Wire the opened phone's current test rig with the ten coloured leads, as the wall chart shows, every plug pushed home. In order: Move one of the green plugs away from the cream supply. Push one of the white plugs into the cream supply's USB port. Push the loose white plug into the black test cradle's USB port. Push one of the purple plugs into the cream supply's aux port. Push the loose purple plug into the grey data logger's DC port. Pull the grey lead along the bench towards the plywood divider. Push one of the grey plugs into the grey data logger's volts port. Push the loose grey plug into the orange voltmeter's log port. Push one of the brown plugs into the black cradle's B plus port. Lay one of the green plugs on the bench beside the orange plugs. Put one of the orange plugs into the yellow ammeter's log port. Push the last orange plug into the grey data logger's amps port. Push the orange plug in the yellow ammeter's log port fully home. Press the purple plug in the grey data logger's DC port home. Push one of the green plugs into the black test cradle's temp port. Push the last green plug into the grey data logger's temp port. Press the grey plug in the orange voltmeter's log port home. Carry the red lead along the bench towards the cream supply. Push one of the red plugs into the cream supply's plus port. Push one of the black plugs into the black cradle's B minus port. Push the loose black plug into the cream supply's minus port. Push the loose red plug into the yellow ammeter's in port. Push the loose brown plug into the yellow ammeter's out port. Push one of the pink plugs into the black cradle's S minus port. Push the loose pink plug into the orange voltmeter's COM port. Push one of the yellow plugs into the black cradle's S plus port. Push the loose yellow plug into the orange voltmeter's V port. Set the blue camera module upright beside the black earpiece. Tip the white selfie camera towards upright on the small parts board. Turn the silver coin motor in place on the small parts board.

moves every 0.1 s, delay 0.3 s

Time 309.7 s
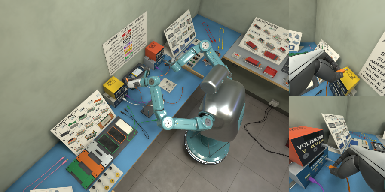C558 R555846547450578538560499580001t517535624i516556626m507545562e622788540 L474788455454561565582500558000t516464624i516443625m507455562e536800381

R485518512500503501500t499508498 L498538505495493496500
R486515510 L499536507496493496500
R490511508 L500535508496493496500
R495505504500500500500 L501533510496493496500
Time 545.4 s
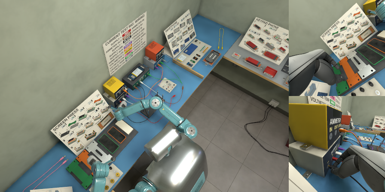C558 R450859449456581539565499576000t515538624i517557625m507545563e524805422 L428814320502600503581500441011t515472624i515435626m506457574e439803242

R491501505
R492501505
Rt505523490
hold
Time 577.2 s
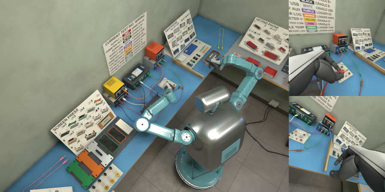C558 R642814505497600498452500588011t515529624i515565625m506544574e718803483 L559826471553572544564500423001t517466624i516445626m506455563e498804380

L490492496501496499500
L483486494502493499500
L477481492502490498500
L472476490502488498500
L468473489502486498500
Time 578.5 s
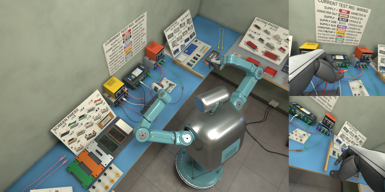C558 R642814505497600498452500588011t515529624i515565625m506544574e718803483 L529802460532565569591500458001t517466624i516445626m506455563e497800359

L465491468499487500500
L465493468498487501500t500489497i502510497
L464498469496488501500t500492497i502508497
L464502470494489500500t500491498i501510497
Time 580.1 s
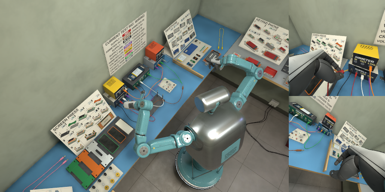C558 R642814505497600498452500588011t515529624i515565625m506544574e718803483 L473815428487582556597500523001t516466624i516445626m506455563e497811344

L491516521499475500500e497489543
L492511520499475500500t501491497e500489547
L493509519499476499500t501489496i502511496e503488546
L492509518499478499500t501487496i502513495e507484542
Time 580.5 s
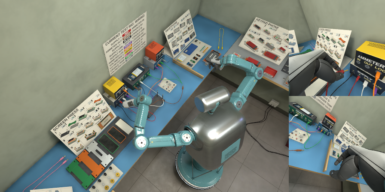C558 R642814505497600498452500588011t515529624i515565625m506544574e718803483 L467826436472583549587500549001t516466624i516445626m506455563e495808359

L489509518499482500500t501486495i503515494e509484536
L487509517500487500500t501484494i503517493e509488532
L488509514500493500500t501482493i503518492e506496520
L490507510t502482494e503499512
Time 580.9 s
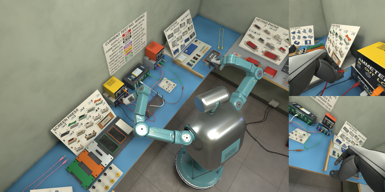C558 R642814505497600498452500588011t515529624i515565625m506544574e718803483 L463830443459584536565500576000t516466624i516445626m506455563e498802377

L494503505t501485495i503515494e502498504
Lt501491497i502510496
Lt500492498i501508497
hold
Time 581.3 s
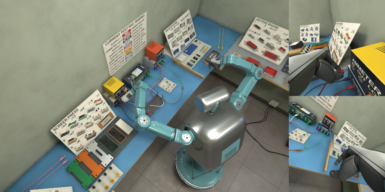C558 R642814505497600498452500588011t515529624i515565625m506544574e718803483 L458833448456584532558500581000t516465624i516445626m506455563e500800383

L499501500
Lt501492498
hold
hold
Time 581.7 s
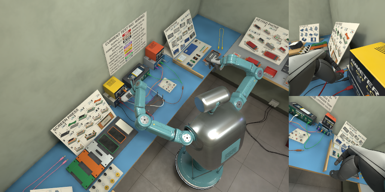C558 R642814505497600498452500588011t515529624i515565625m506544574e718803483 L458833449456584532558500581001t516466624i516444626m506455563e500800383

hold
L496500501
L492500502
L492501503
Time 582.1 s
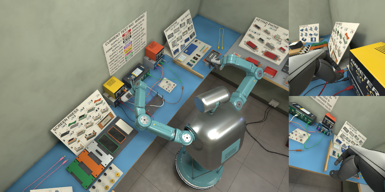C558 R642814505497600498452500588011t515529624i515565625m506544574e718803483 L458833449456584532558500581001t516466624i516445626m506455563e500800383

L495501503
L497500503
L497499503
L497500503
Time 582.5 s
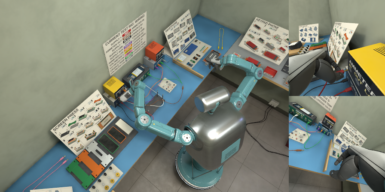C558 R642814505497600498452500588011t515529624i515565625m506544574e718803483 L455833450456584532558500581001t516466624i516445626m506455563e500800384

L497500503
L498500502
hold
hold
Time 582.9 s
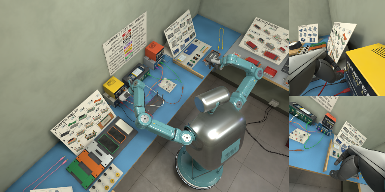C558 R642814505497600498452500588011t515529624i515565625m506544574e718803483 L454833451456584532559500581001t516466624i516445626m506455563e501801385

L500501501502504502500t501491497
L500501501503508504500t502489496i502511496
L499500501503507503500t502487496i502513496
L497500502t502486495i503515494
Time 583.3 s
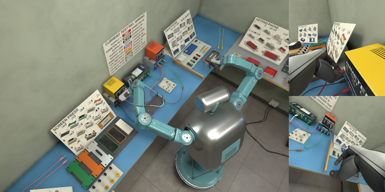C558 R642814505497600498452500588011t515529624i515565625m506544574e718803483 L454833451455583532559500581001t516466624i516444626m506455563e500801384

L497500503t501485495i503517493
L497501503t502483494i504519492
L498501503
Li501519492
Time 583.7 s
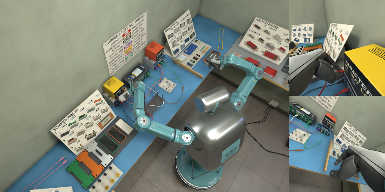C558 R642814505497600498452500588011t515529624i515565625m506544574e718803483 L453833451455581538565500576000t517465624i516444626m506455563e499801381

Li494519491
hold
Lt501489496i500514494
Lt501487495i503514494
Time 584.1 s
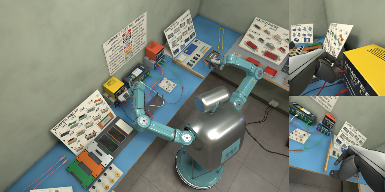C558 R642814505497600498452500588011t515529624i515565625m506544574e718803483 L453833452455581539565500576000t516463623i523447625m506455563e499801382

L501504501499500500500
Li499513494
hold
L501503501t500491497i495508496m500500501
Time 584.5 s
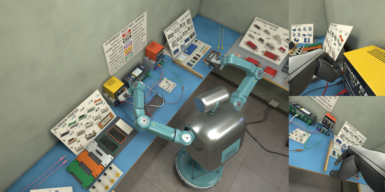C558 R642814505497600498452500588011t515529624i515565625m506544574e718803483 L453833452455580539565500576000t517461623i522452624m506455563e499801382

L501502500t500501500i493497500m500501506
L501502500t500510501i493487501
Lt501512502i497484502m500502508
L502504500t500511502i498483502m500500506
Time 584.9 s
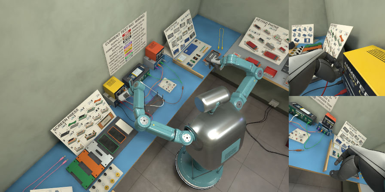C558 R642814505497600498452500588011t515529624i515565625m506544574e718803483 L453832452454580538564500576000t515460623i522452624m506455563e499801382

L504504499i498489501m500500502
L503503499t500502500i499497500m500500502
Li499501500m500500502
Li499502500
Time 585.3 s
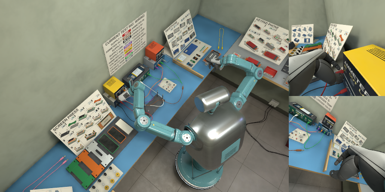C558 R642814505497600498452500588011t515529624i515565625m506544574e718803483 L454833452455581538565500576010t515471624i517435626m506457572e499801382

hold
Lt500499500i500502499
Lt499496500i500506500
L500501499
Lt500496500
Lt500496500i500500499
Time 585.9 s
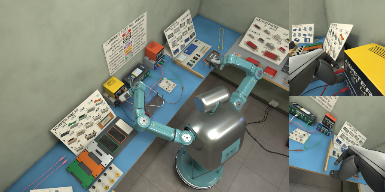C558 R642814505497600498452500588011t515529624i515565625m506544574e718803483 L454834452455581538565500576010t516472624i516435625m506457574e499801382

Lt500496500
Lt500496499i501507498
Lt501489496i502516495m500500497
Lt502482493i504523492
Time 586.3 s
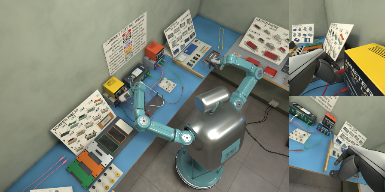C558 R642814505497600498452500588011t515529624i515565625m506544574e718803483 L454834452455581538565500576004t515467624i515438625m506457574e499802381

Lt502480492i504522491m500500497
L500500501i504521492m500500497
Li503518493m500500497
Lt502487496i501513495m500500497
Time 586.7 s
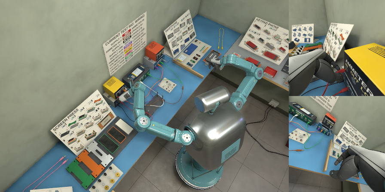C558 R642814505497600498452500588011t515529624i515565625m506544574e718803483 L454834451455581538565500576000t515465624i517443625m506457571e499802381

Lt502485495i498515494m500500497
Lt503483494i500517493m500500497
Lt503481493i502518492m500500497
Lt502485494i502516493m500500497
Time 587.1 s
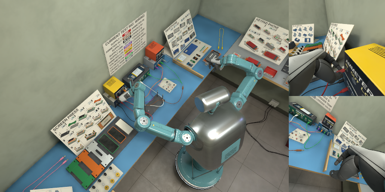C558 R642814505497600498452500588011t515529624i515565625m506544574e718803483 L454834451455581538564500576000t515465623i518444625m506457568e499801381

Lt499494498i501512495m500499498
Lt499497499i501509497
Lt499500500i501505498m500499501
Li500502499m500500501
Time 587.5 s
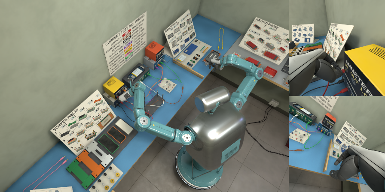C558 R642814505497600498452500588011t515529624i515565625m506544574e718803483 L454833451454580538565500576000t517460622i517445625m506456564e499801381

Lt500499500i499500500m500501500
Lt500501500i499500500
Li500499500
Lt500503500i500499499
Lt500505500i500497499
Lt498512501i499490500m500500502
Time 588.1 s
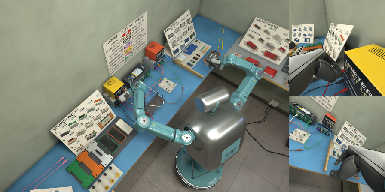C558 R642814505497600498452500588011t515529624i515565625m506544574e718803483 L454833452455580538565500576000t518461622i516443625m507456564e499801381

Lt497515502i499488501m500500507
Lt497515502i499488501
Lt498505501i499496500m500500504
Lt500499500i500501500m500500502
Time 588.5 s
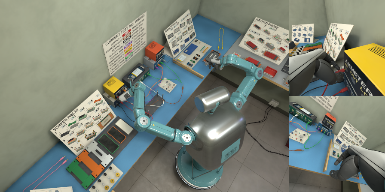C558 R642814505497600498452500588011t515529624i515565625m506544574e718803483 L454834452455581538565500576010t517470623i516435625m507457567e499802382

Lt500497500m500500502
hold
Lm500500502
L500501500m500500502
L500502500
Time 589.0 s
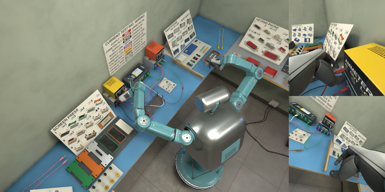C558 R642814505497600498452500588011t515529624i515565625m506544574e718803483 L454834452455581538565500576015t515475624i515432625m507457572e499802381

hold
hold
hold
L499500499504500496500
L499500498509500492500
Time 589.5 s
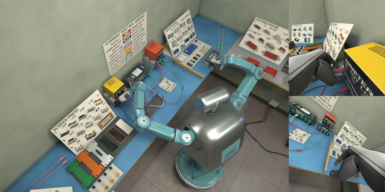C558 R642814505497600498452500588011t515529624i515565625m506544574e718803483 L454835452455581538565500576015t515475624i515432625m507457574e499802381

L498500498513500489500
L498501498514500488500
L498501497516500487500
L497501497517500486500
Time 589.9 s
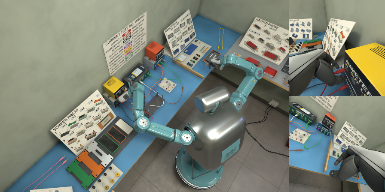C558 R642814505497600498452500588011t515529624i515565625m506544574e718803483 L454835452463580547564485575015t515475624i515432625m507457574e498803378

L497501497517500486500
L498502497517500486500
L498502497516501486500
L498502498515501487500
